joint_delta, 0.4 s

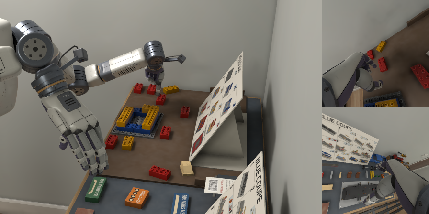R joints 106 26 -86 90 -109 85 -116, 622 -65 1224, 0 0 -100, 100 0 0, 96, tips 15 -12 123, 21 106 124, 4 106 125, -13 107 122, -28 104 102. L joints -22 40 58 99 4 -110 76, 167 736 951, 0 0 -100, 61 -79 1, 27, tips 15 -18 125, 15 -76 126, 6 -44 74, -10 -41 66, -21 -39 59. Torso joints 764. Base. Camera 1239 -588 1742, -56 70 -45, 77 63 2

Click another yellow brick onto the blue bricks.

R499499499499499500500500 L578601498242459552553501t500500500i500500500m500500500r500500500l500500500 B500500500
